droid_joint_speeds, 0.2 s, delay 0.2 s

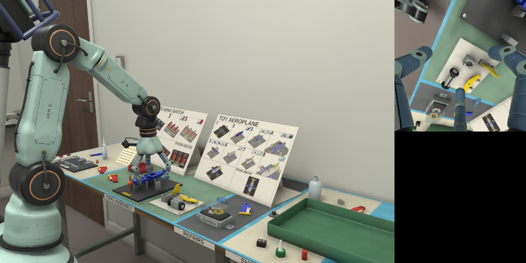R joints 3 -3 123 2 46 -4, 346 -18 108, 4 1 -100, 100 -1 4, 89, tips 0 -53 147, 46 26 146, -45 26 147. Torso joints 149. Base. Camera -391 -948 518, 71 67 -21, 69 -73 -2

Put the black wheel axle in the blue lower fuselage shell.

[0.45, 0.25, -0.06, 0.15, -0.13, -0.58, 0.37, 0.000, 0.000, 0.000, 0.000, 0.000, 0.000, 0.000, 0.000, 0.000, 0.000, 0.000, 0.000, 0.00]
